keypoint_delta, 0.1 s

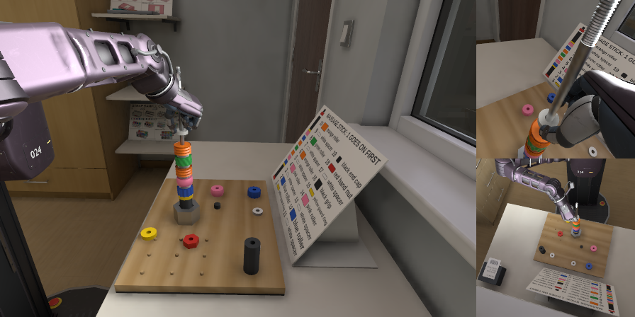R -121 202 604, -20 92 34, 87 0 50, 12, tips 13 21 104, 13 56 105, 5 37 57, -8 34 51, -18 34 46. Base. Camera 472, 1 41 91, 100 -2 0

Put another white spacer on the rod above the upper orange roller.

R499523499512501507490501494t501503500i500498500m500500500r500500500l500500500
